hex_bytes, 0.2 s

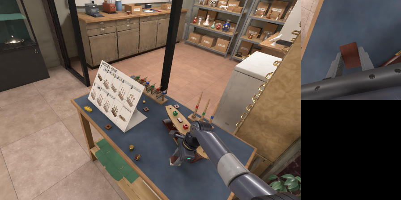R 175 682 419, -28 96 0, 2 1 100, 35. Base. Camera 1506, 5 62 78, 100 -8 0

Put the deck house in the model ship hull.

7477A259D7C97E588EFFF800800800
